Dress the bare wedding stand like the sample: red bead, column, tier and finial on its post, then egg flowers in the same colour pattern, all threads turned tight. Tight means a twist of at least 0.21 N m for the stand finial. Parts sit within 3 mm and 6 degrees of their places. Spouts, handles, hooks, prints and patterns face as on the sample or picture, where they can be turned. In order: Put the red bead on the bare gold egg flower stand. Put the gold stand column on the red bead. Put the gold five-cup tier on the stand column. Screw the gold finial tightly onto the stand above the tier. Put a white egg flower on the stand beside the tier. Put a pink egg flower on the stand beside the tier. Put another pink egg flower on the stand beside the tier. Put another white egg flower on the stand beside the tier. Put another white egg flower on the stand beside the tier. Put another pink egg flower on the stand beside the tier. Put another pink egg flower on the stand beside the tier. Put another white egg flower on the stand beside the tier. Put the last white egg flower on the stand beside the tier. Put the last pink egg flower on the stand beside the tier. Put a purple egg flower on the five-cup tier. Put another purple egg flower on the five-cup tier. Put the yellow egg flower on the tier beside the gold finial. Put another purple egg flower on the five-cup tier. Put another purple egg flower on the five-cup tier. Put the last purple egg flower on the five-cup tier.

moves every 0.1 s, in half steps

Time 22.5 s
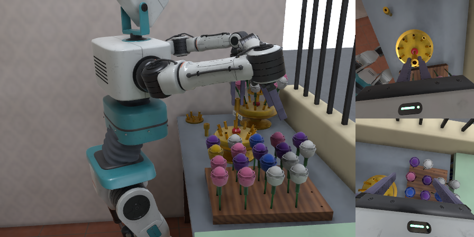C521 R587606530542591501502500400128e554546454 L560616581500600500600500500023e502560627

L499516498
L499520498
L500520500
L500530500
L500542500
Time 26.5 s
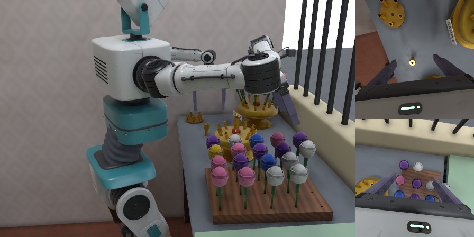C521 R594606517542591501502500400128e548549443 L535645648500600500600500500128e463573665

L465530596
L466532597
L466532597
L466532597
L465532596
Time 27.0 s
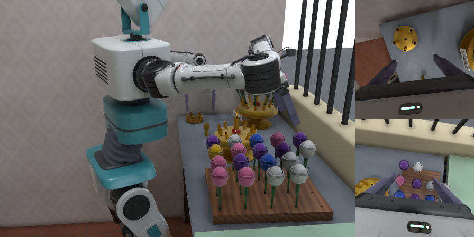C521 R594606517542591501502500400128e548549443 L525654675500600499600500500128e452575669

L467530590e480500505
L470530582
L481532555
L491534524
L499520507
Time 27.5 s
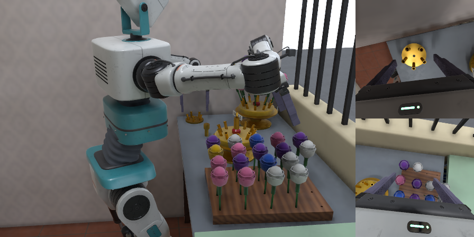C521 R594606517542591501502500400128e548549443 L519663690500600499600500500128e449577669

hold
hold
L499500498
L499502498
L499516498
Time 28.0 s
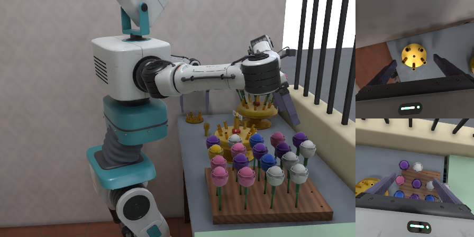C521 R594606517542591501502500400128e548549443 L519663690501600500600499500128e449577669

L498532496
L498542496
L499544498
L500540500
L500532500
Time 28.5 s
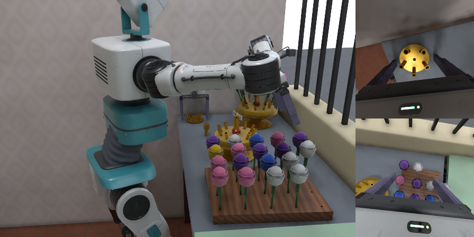C521 R594606517542591501502500400128e548549443 L519674689500600500600500500128e451582667

L502518499
hold
L500500500
L498500501500500500464
hold
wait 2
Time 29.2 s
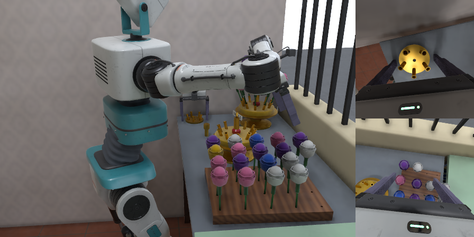C521 R594606517542591501502500400128e548549443 L519676689500600500600500500120e452583667

hold
hold
hold
hold
L502482495
L507466486
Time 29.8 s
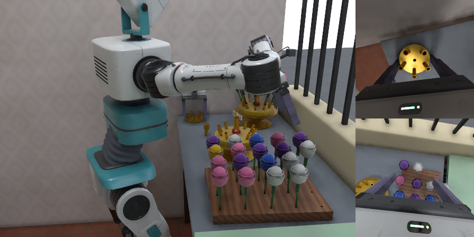C521 R594606517542591501502500400128e548549443 L519674688500600500600500500103e451583667

L518454459
L526452428500498500500e504478505
L533450414e510478502
L533450410498498501500e517484499
L533450410498498501500e524488495
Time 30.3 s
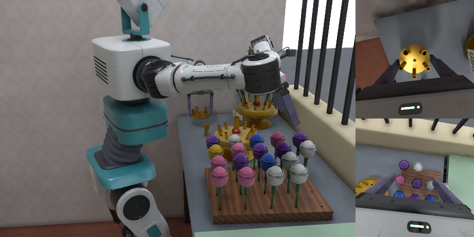C521 R594606517542591501502500400128e548549443 L527660668500600500600500501103e453578668

L533448410500498500500e530488493
L533450410500496500500e535488490
L535450409e542488487
L534450407498498501500e545488484
L533450410e548486480
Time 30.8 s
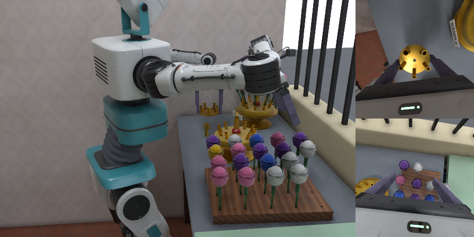C521 R594606517542591501502500400128e548549443 L536647643500600500600500504103e463574664

L533450410499498498500e553486476
L533450410500496500500e555488470
L533450410e557480467
L533450410497498499500
L534450412499498498500
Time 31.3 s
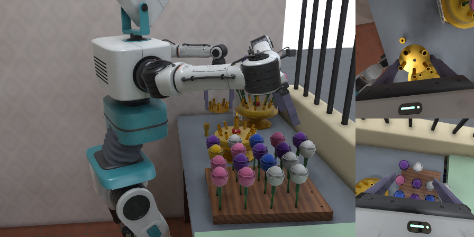C521 R594606517542591501502500400128e548549443 L546633618500600500600500507103e479570656

L533450410500496500500
L533452410
L535450409499498498500
L533450410499498498500
L534452412500498500500e551468433
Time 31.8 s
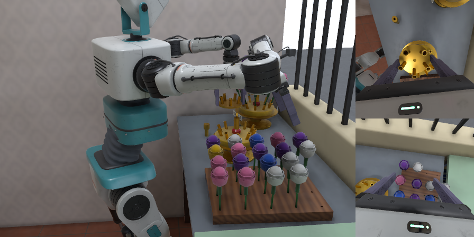C521 R594606517542591501502500400128e548549443 L554621595500600500600500509103e495564640

L531472420500496500500e542476432
L526494431e530492445
L516516462499498498500e515506471
L506528489
L498522501
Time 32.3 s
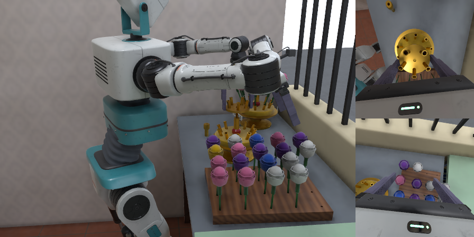C521 R594606517542591501502500400128e548549443 L560621580500600500599500512103e502562627

hold
L500500500
hold
hold
L500502500
L500506500
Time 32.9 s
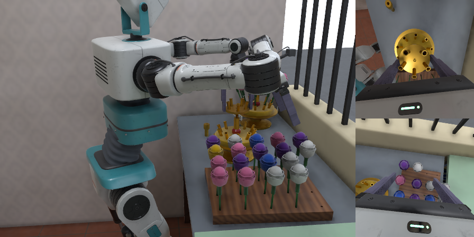C521 R594606517542591501502500400128e548549443 L560622580500600500599500512103e502563628

L500510500
L500510500
L500508500
L500508500
L500508500
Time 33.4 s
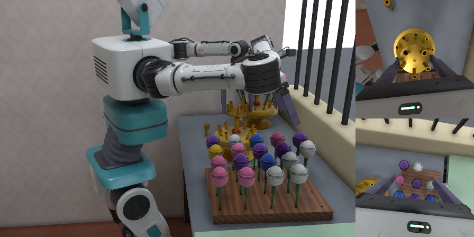C521 R594606517542591501502500400128e548549443 L560625580500600500599500512103e502565628

L500510500
L500510500
L500510500
L500508500
L498508501
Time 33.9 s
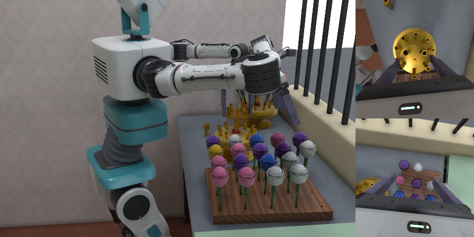C521 R594606517542591501502500400128e548549443 L560628580500600500599500512103e502566628

L498508501
L500508500
L500508500
L500508500
hold
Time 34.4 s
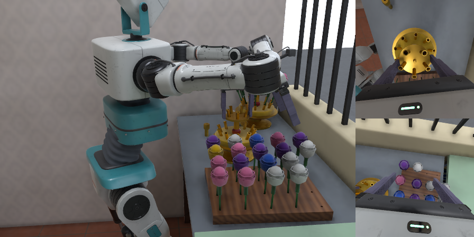C521 R594606517542591501502500400128e548549443 L560631581500600500599500512103e502568628

hold
hold
L500500500500500500521
hold
hold
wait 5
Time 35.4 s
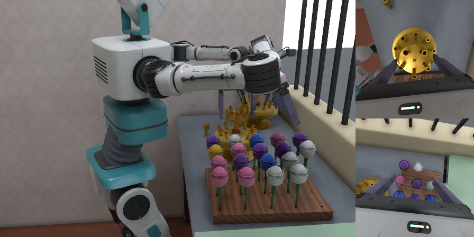C521 R594606517542591501502500400128e548549443 L560631581500600500599500512124e502568628

L500484500
L500464500500500500460
L500444500500500500460
L497432503500500500460
L488436521500498500500e492460517
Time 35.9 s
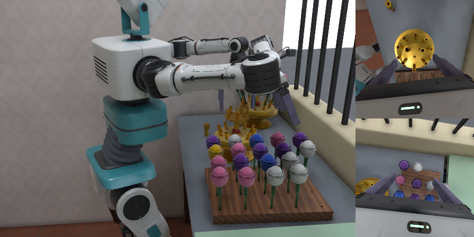C521 R594606517542591501502500400128e548549443 L560619581501600500599499511114e502563628

L478452543500496500460
L471494562500496500468
L465538571500496500500
L462562575
L463564577501498502500
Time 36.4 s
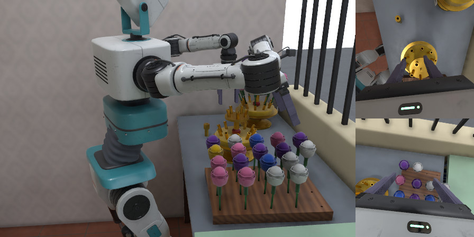C521 R594606517542591501502500400128e548549443 L551621597501600500599499515061e492564643

L462562575501496502500
L464562574
L464564574501498502500e444526546
L462562575498496501500e444522541
L464560574e441520538
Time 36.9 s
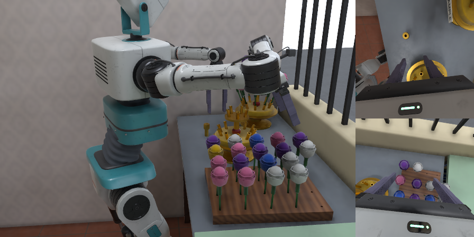C521 R594606517542591501502500400128e548549443 L541639618500600500598500518061e476572657

L464562574500498500500
L465560571
L469558563501498502500
L481548540
L492536517500498500500
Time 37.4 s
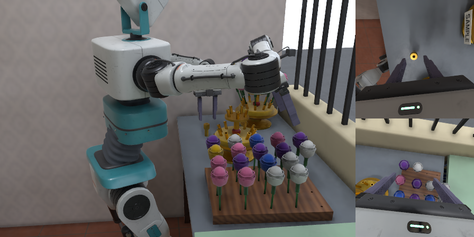C521 R594606517542591501502500400128e548549443 L532653635500600500598500520061e464578664

L497520503
hold
hold
hold
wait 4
L501510497
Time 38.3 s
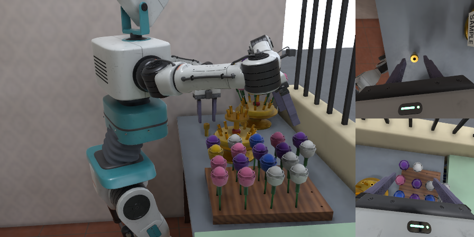C521 R594606517542591501502500400128e548549443 L532657636500600500598500520061e463579664

L500522496
L498532496
L499534498
L500530500
L500524500
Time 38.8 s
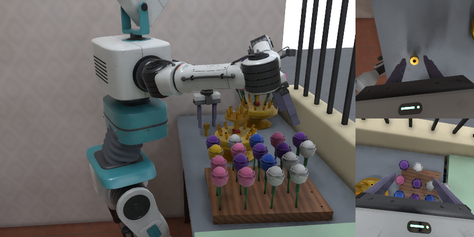C521 R594606517542591501502500400128e548549443 L532665635500600500598500520061e463583662

L500512500
L500504500
hold
L500500500500500500461
hold
hold
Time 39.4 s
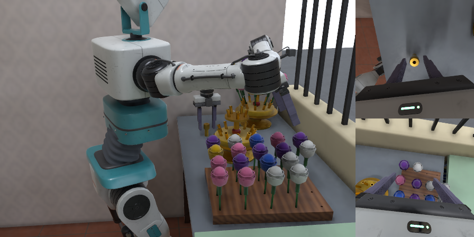C521 R594606517542591501502500400128e548549443 L532666635500600500598500520048e464584662

hold
hold
hold
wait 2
L500482500
L500460500e502474508
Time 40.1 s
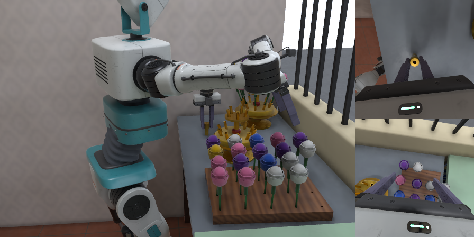C521 R594606517542591501502500400128e548549443 L532665635500600500598500520032e463583662

L501432497e501464511
L503410492
L509400481
L514402469
L523408454
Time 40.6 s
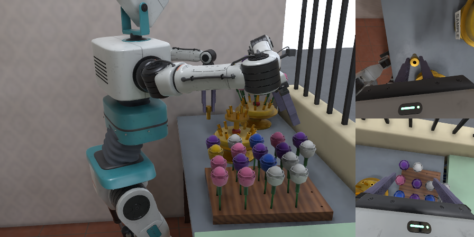C521 R594606517542591501502500400128e548549443 L534639630500600500598500520032e466573663

L530416445
L533426434e558464469
L538436425e563466460
L540444420e566468452
L541450417
